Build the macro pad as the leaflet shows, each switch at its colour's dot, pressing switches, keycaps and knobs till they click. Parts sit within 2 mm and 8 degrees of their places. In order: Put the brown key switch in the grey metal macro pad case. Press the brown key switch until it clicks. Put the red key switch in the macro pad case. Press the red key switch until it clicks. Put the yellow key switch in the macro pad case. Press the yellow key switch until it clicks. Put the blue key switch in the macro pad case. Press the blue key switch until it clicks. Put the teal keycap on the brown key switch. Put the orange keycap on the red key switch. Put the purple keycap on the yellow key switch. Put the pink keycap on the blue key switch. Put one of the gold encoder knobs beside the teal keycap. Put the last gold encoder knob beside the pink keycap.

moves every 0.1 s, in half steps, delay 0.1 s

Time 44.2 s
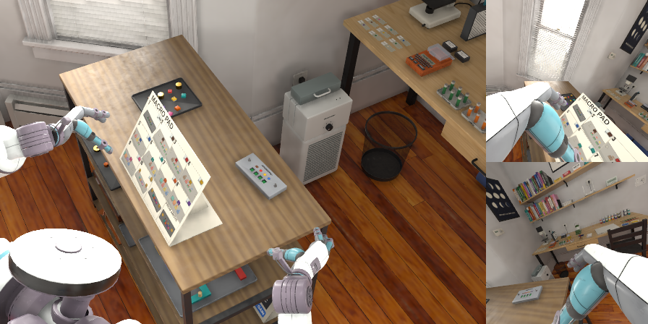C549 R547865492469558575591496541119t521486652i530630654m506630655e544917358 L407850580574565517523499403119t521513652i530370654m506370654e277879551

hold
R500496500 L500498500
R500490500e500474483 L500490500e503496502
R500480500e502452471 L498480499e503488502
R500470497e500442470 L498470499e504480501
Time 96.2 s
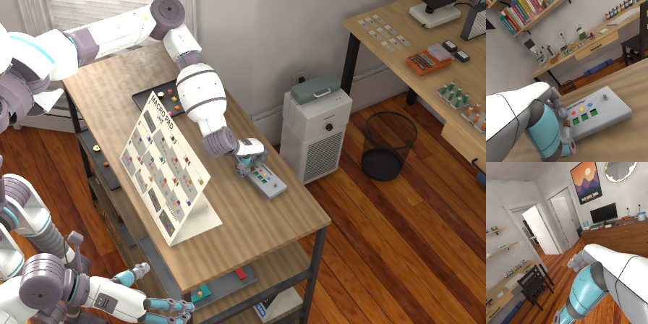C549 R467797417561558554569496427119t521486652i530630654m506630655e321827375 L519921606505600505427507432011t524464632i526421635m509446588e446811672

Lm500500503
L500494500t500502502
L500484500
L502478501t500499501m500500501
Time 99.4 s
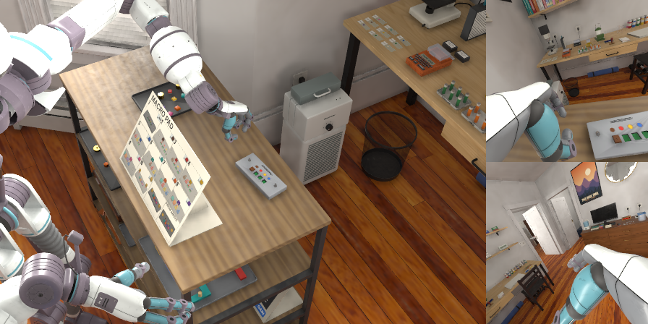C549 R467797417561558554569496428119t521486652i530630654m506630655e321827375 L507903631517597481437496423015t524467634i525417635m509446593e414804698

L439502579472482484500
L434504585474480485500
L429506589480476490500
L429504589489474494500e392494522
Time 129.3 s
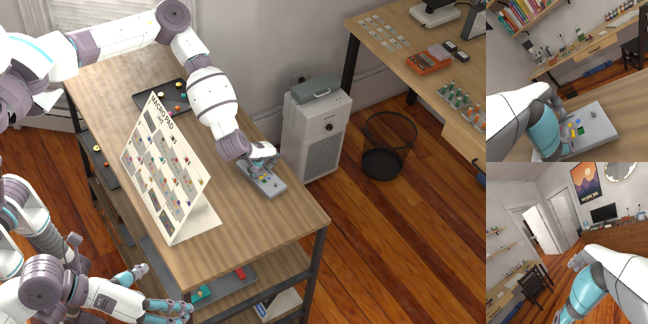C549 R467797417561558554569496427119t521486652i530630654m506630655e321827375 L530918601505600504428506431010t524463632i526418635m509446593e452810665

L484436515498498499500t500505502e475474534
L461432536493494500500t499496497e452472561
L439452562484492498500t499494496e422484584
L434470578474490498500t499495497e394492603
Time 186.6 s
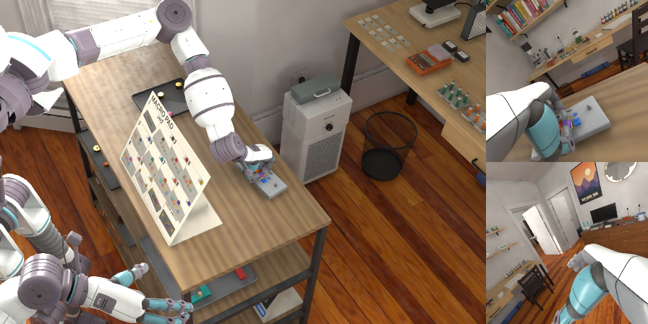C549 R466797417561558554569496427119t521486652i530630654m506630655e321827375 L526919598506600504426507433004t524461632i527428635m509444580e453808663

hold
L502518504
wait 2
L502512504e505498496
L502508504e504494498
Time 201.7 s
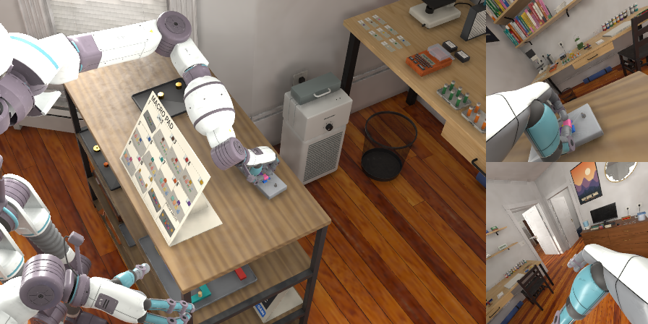C549 R467797417561558554569496427119t521486652i530630654m506630655e321827375 L530915593511599509426514434004t524460633i527427636m509445582e452821663

hold
L500502500500498500500
L500504500
L498504499500496500500
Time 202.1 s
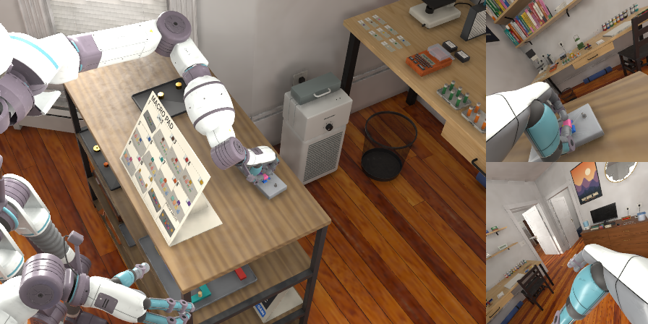C549 R467797417561558554569496427119t521486652i530630654m506630655e321827375 L530915593511599509427514433004t524460633i527427636m509445582e451821663

L499504502500496500500
L499506502
L500506500
L500506500
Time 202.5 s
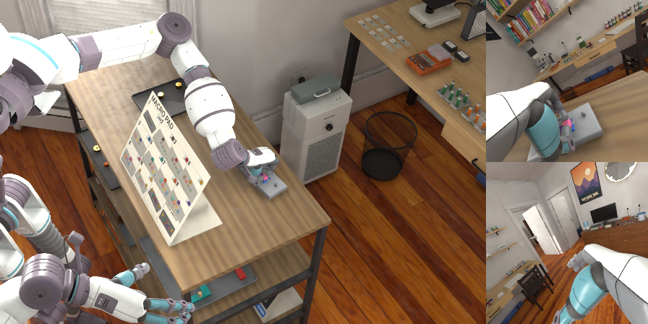C549 R467797417561558554569496427119t521486652i530630654m506630655e321827375 L529917593510599509428514432004t524460633i527427636m509445582e452822663

L502506501
L500508500
L500508500
hold
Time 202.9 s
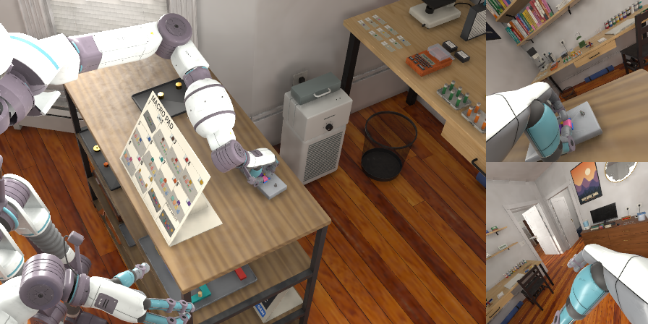C549 R467797417561558554569496427119t521486652i530630654m506630655e321827375 L530918593510599509428514432004t524460633i527428636m509445582e452823662

hold
hold
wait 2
L500506500t501493498i501506497
L500510500t502490496i502509495m500500499
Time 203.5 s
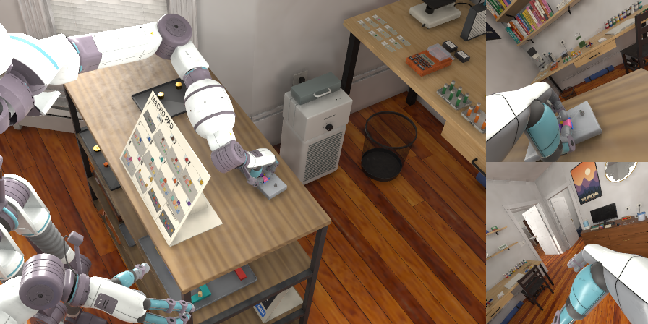C549 R467797417561558554569496427119t521486652i530630654m506630655e321827375 L530918593511599509428514432004t524460633i527428636m509445582e452823662

L500516500t502489496i502510495m500499498
L500520500
L502520501i501510495m500499498
L502522501
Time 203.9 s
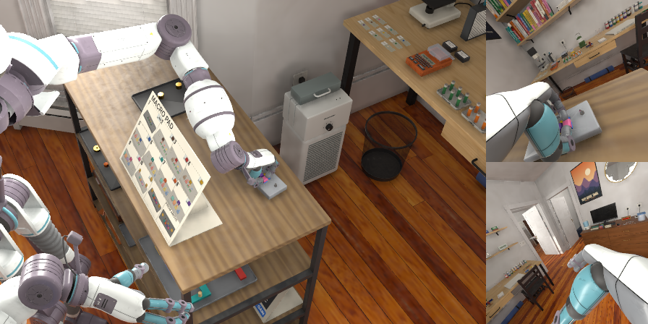C549 R466797417561558554569496427119t521486652i530630654m506630655e321827375 L529919593511599509428514432004t524460633i528427635m509444580e452823662

hold
L500520503
hold
hold
L500514503
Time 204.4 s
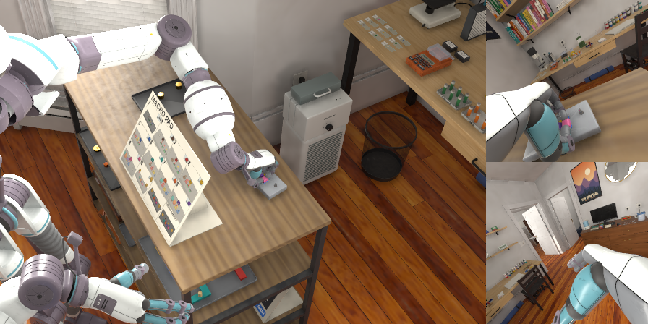C549 R467797417561558554569496427119t521486652i530630654m506630655e321827375 L529919593511599509428514432004t524460632i527427635m509444579e452824662

L500508503
L500502503e502494497
L500496503
L500496503
L500496503500498500500
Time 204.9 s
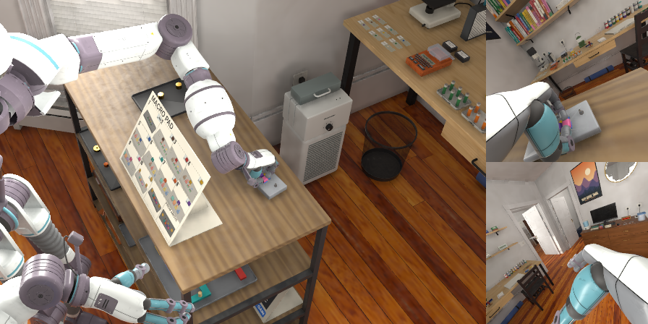C549 R467797417561558554569496427119t521486652i530630654m506630655e321827375 L529919593510599509428514432004t524460633i527427636m509444579e452822662

hold
hold
Lt501489495
hold
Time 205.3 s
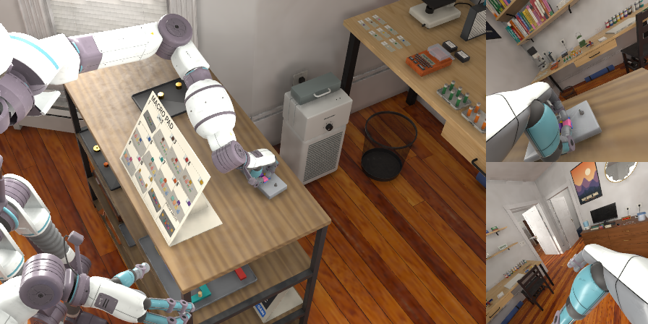C549 R467797417561558554569496427119t521486652i530630654m506630655e321827375 L530919593510599509428514431004t524460634i527427636m509444579e452822662

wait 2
Lt501494497i501505497
Lt501500500i500501500
Lt500501500i500499500
hold
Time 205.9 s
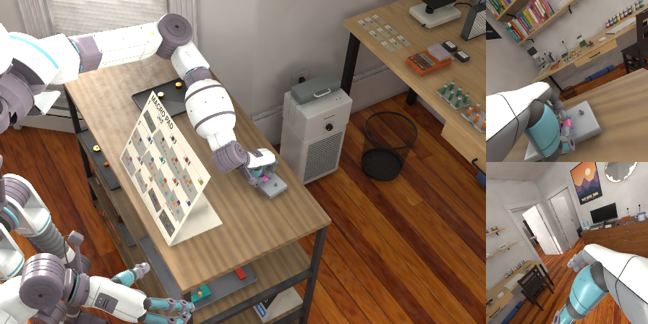C549 R467797417561558554569496427119t521486652i530630654m506630655e321827375 L530918593510599509429514431004t524460634i527427636m509444579e452822662

Lt500502500i500498500
Lt500502500i500497500m500501502
Lt500505500i499493499m500501507
Lt500508501i499491499m500500507
Lt500507500i499492500m500500507
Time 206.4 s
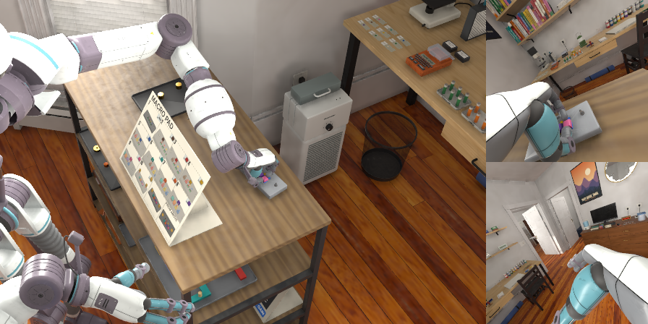C549 R467797417561558554569496427119t521486652i530630654m506630655e321827375 L530918594510599509429514431009t524463634i526423636m509445582e452822662

Lt500503500i499495500m499500507
Lt500500499m499501506
hold
hold
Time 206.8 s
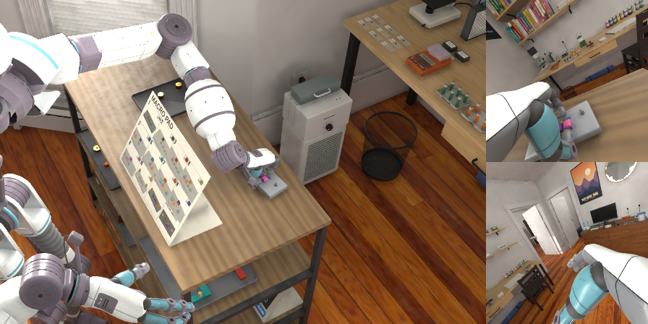C549 R467797417561558554569496427119t521486652i530630654m506630655e321827375 L530918594510599509429514431019t524469634i525415636m508445591e452822662

hold
L500492500
L500480500
L498462503
L490446510
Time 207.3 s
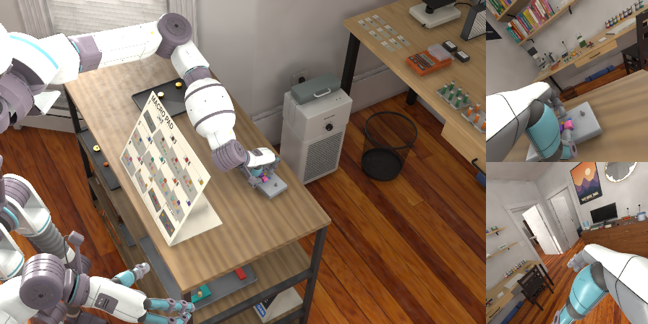C549 R467797417561558554569496427119t521486652i530630654m506630655e321827375 L530917593510599509429514431018t524469633i525415636m508446592e452822662

L475442531494500501500e470466547
L454448555486502502500
L443460577476502502500
L438476583467502501500
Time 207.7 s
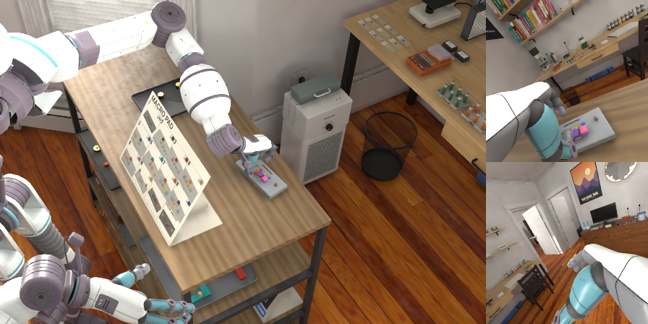C549 R467797417561558554569496427119t521486652i530630654m506630655e321827375 L526906597510599507428512431018t524469633i525415636m508446592e445816672

L439488582461502499500
L443494577460502497500
L443496577461502496500
L437498581460502493500
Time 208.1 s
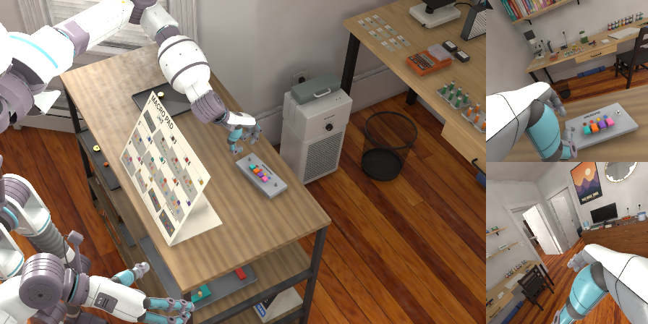C549 R467797417561558554569496427119t521486652i530630654m506630655e321827375 L512901615511597480427494432018t524469633i525415636m508446592e420809694

L433498587466502489500
L428500591476502489500
L423502590486500489500e371462539
L424502588496500489500
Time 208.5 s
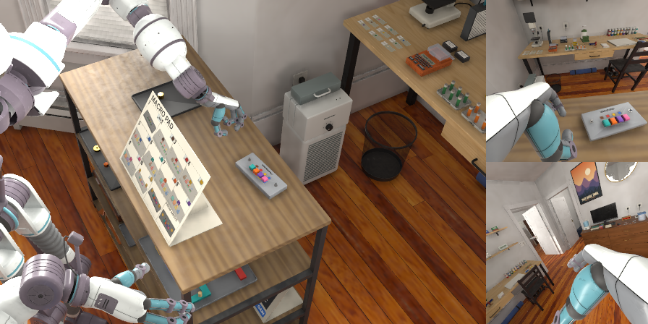C549 R467797417561558554569496427119t521486652i530630654m506630655e321827375 L499901631517589458426484435018t524469633i525415636m508446592e392800707

L425502584502498491500
L422506584506498492500
L423506583506498492500
L422506584506498492500e396476502
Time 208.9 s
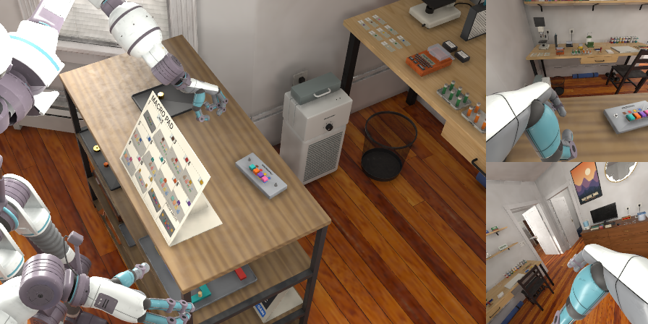C549 R467797417561558554569496427119t521486652i530630654m506630655e321827375 L483901649524588459425489434018t524469633i525415636m508446592e369793712

L422504581508498493500
L420506580512498494500
L421506576518498499500
L423508573525498506500
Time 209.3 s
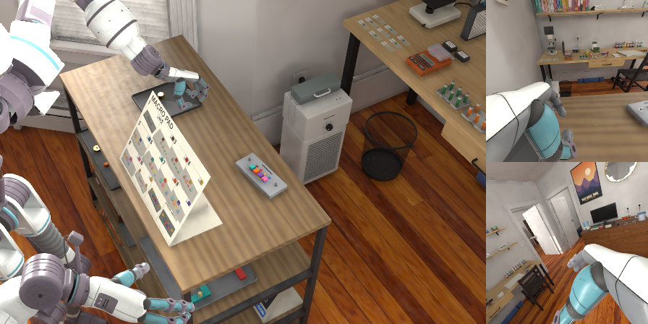C549 R467797417561558554569496427119t521486652i530630654m506630655e321827375 L466902667529589465426498433018t524469633i525415636m508446592e347788712

L427508568530498513500
L429510562534498518500
L430514560532498521500
L429520559529498524500
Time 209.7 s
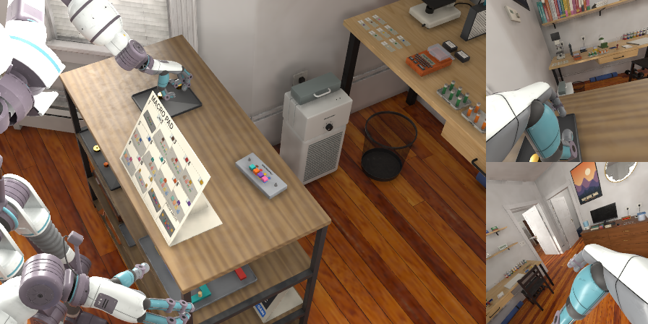C549 R467797417561558554569496427119t521486652i530630654m506630655e321827375 L450904682523596484427506432018t524469633i525415636m508446592e337781709

L428530556526498522500
L431540549518500519500
L447546535510500513500
L467546518505500506500
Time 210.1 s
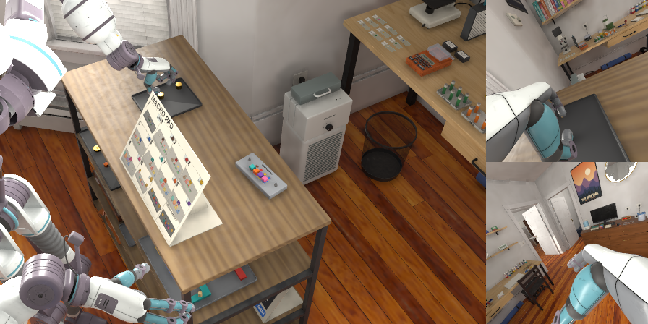C549 R467797417561558554569496427119t521486652i530630654m506630655e321827375 L434910695508600502426508433018t524469633i525415636m508446592e337775708

L485538506
L496524502
L500512500
L500504500
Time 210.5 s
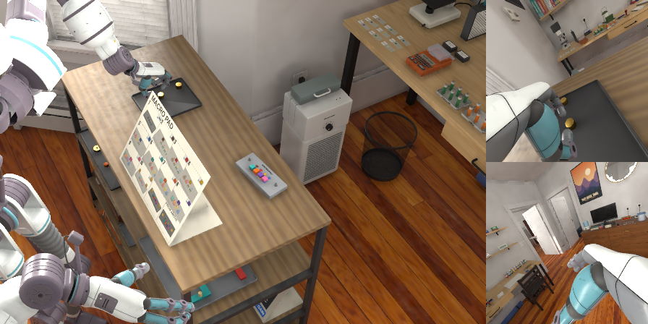C549 R467797417561558554569496427119t521486652i530630654m506630655e321827375 L430917698506600504426507434018t524469633i525415636m508446592e339778709

hold
hold
hold
hold
L507500508i500501500
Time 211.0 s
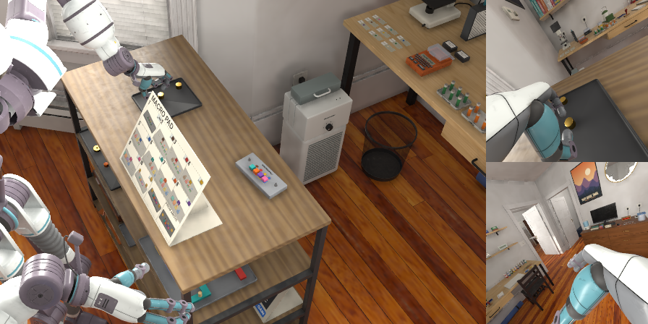C549 R467797417561558554569496427119t521486652i530630654m506630655e321827375 L430918698506600504426507433018t524469633i525415636m508446592e339778709

L515502514
L516514515
L513524510500498500500t500498500i500502500
L508524506t500495500i501505500
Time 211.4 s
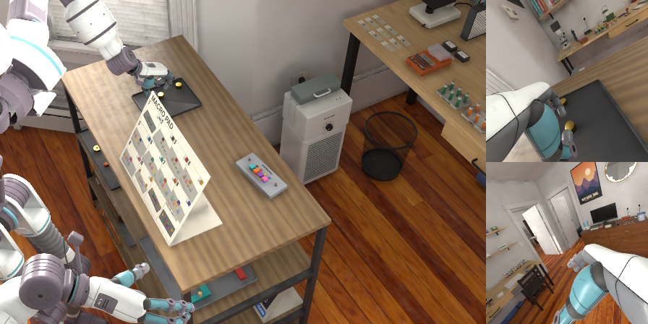C549 R467797417561558554569496427119t521486652i530630654m506630655e321827375 L432920700505600504426507433018t524469633i525416635m508446592e341779710

L503516502i501505500
Li501505500
L498502499t500503500i500505500
Li500505500
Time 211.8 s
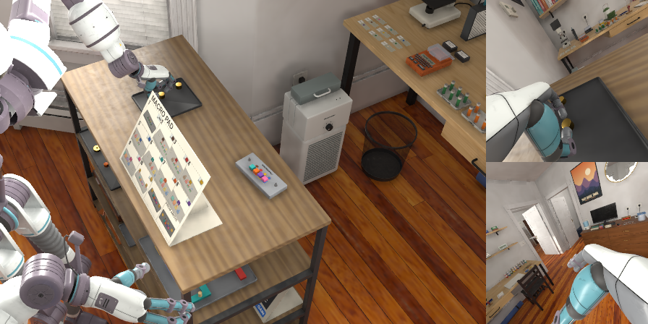C549 R467797417561558554569496427119t521486652i530630654m506630655e321827375 L433923701506600505426507433010t524464633i526422636m508446592e344782711

Li500505500
Li501505500
Li501505500
Lt500499500i500501499
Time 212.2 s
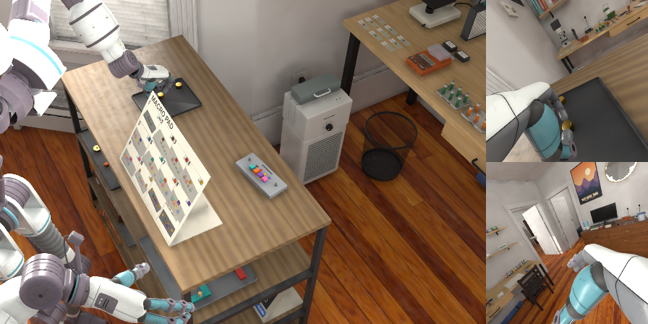C549 R467797417561558554569496427119t521486652i530630654m506630655e321827375 L433923701506600505426507433011t524468633i527427636m508446592e344782711

Lt500496499i500502498m501500497
Lm501500496
Lt500496499i500503499m500500496
Lm500500496
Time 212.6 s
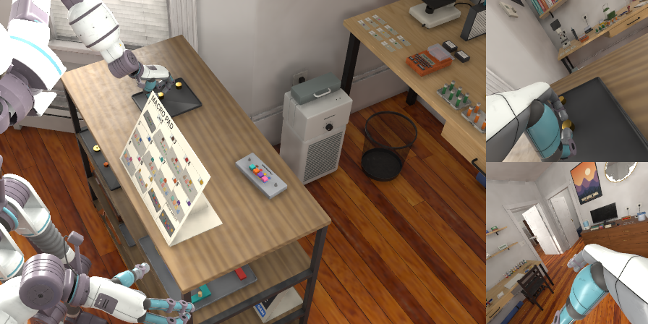C549 R467797417561558554569496427119t521486652i530630654m506630655e321827375 L433923700506600505426507433009t524465633i527427635m509446589e344782711

Li501504498m500500496
Li501504498m500500496
L500490500
L502476501m500500497
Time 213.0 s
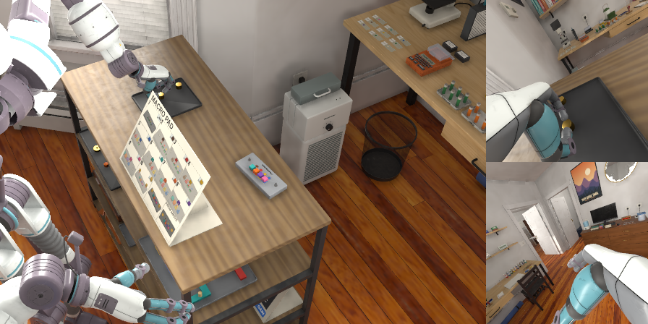C549 R467797417561558554569496427119t521486652i530630654m506630655e321827375 L433923700506600505426507433008t524464633i527427636m509445585e344782711

L507454498
L519438492
L546438482499502494500
L572450471498502486500
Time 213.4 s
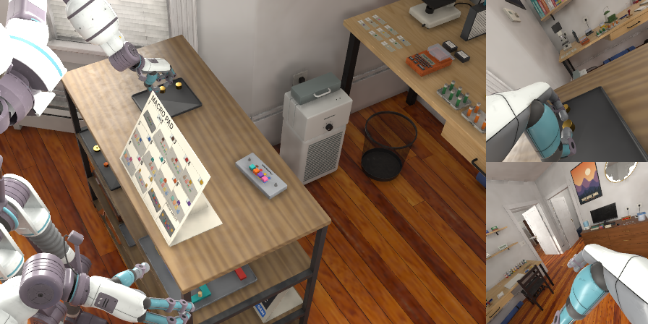C549 R467797417561558554569496427119t521486652i530630654m506630655e321827375 L436913699506600504426507433008t524464633i527427636m509445582e341776709

L586466462492500477500
L588478456490500470500
L586484455488502466500e502566511
L581488451483504465500
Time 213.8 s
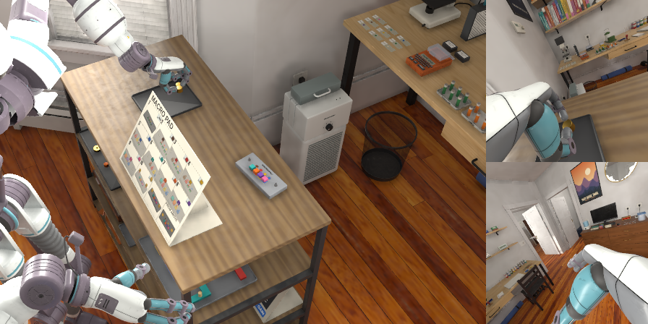C549 R467797417561558554569496427119t521486652i530630654m506630655e321827375 L454906691523597499428516433008t524464633i527427636m509446582e343781710

L581490448481502468500
L583494442480502473500
L588494436482504481500
L589494434484504491500
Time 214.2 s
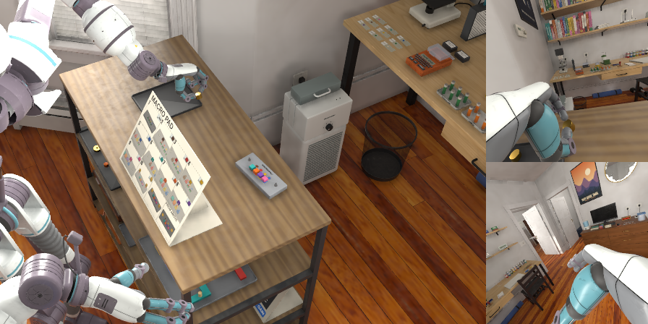C549 R467797417561558554569496427119t521486652i530630654m506630655e321827375 L473903679543589486431522431008t524464633i527427636m509446582e347794712

L586492432490502497500
L583492429492502501500
L580492423495504506500
L578492419499502512500
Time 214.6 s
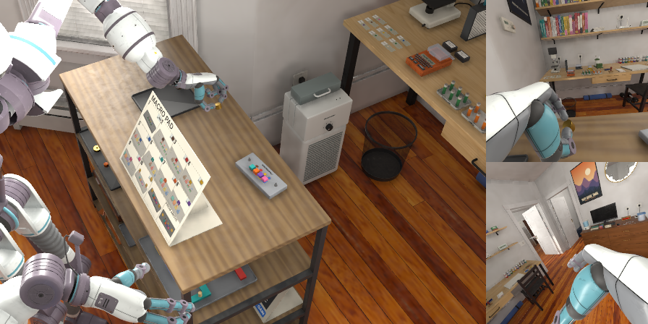C549 R467797417561558554569496427119t521486652i530630654m506630655e321827375 L491902664543587478430517431008t524464633i527427636m509446582e365799712

L576494415506500519500
L573496412512500527500
L567496410519500532500
L559498407522500531500
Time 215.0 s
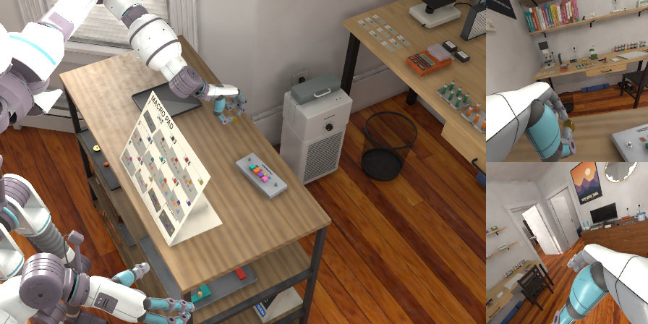C549 R467797417561558554569496427119t521486652i530630654m506630655e321827375 L506901646529594482427510432008t524464633i527427636m509446582e390802708

L552504404526500529500
L546512402525500526500e647512420
L535526406523500520500
L524538421516500512500
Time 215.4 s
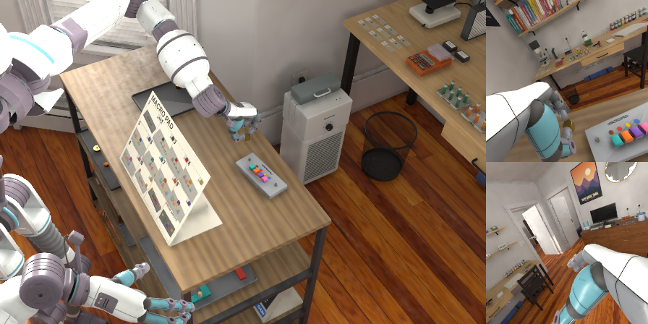C549 R467797417561558554569496427119t521486652i530630654m506630655e321827375 L515903629511599497425506434008t524464633i527427636m509446582e419806695

L510546450510498507500
L503542480
L498530496500500500500
L499518502
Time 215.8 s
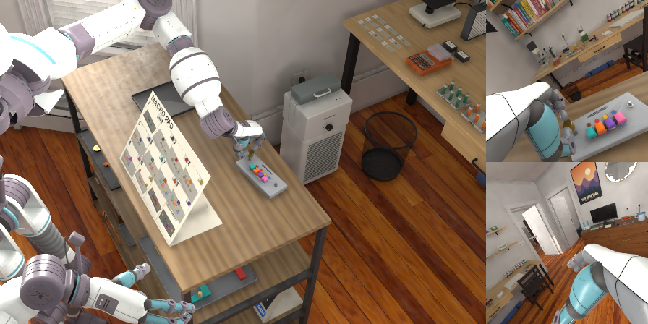C549 R467797417561558554569496427119t521486652i530630654m506630655e321827375 L518912617505600505426507433008t524464633i527427636m509446582e435810683

hold
hold
hold
hold
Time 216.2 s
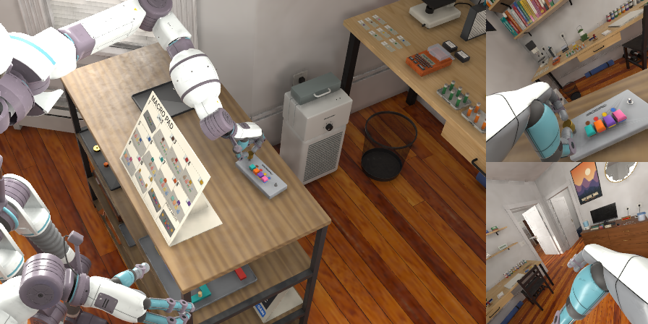C549 R467797417561558554569496427119t521486652i530630654m506630655e321827375 L518913618505600505425507434008t524464633i527427636m509446582e435810683

hold
hold
L500500497
L498500496
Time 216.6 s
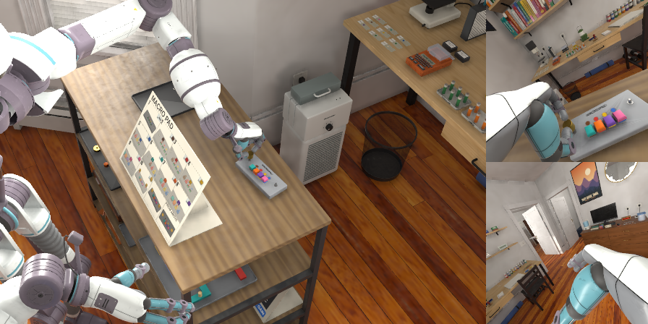C549 R467797417561558554569496427119t521486652i530630654m506630655e321827375 L518913618505600505425507434008t524464633i527427636m509446582e435810683

L498502496
L498504499
L500506500
L502506501
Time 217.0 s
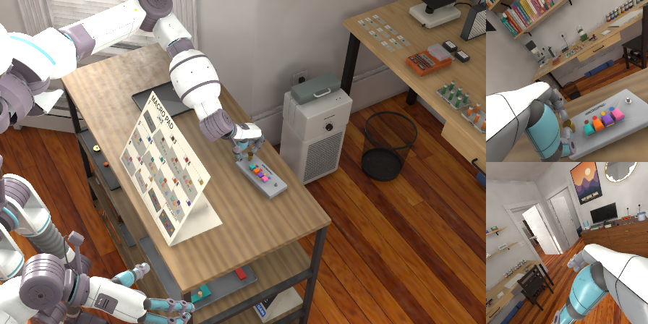C549 R467797417561558554569496427119t521486652i530630654m506630655e321827375 L517914617505600505425507434008t524464633i527427636m509446582e436811682

L500510500
L500514500
L500514500
L500510500
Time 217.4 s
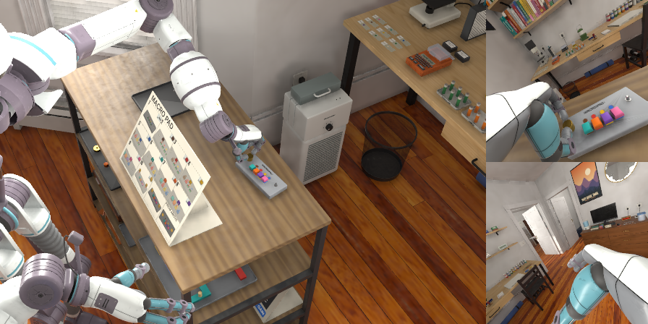C549 R467797417561558554569496427119t521486652i530630654m506630655e321827375 L517916617505600505425507434008t524464633i527427636m509446582e436811682

L500508500
hold
L500504500
hold
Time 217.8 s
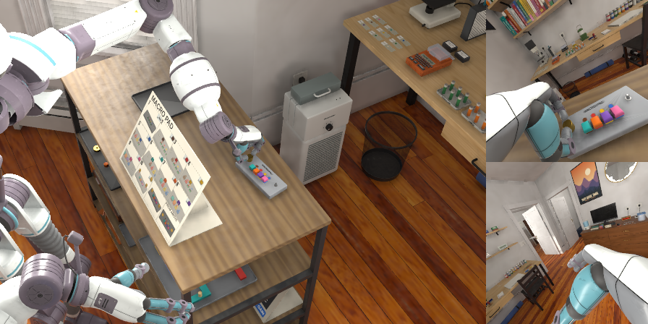C549 R467797417561558554569496427119t521486652i530630654m506630655e321827375 L517917617505600504425507434008t524464633i527427636m509446582e436812682

hold
L500506500t501496498i501507497m500499500
L500510500t502492497i502510496m500499499e506496495
L501516498t502492496i502511495m500499498
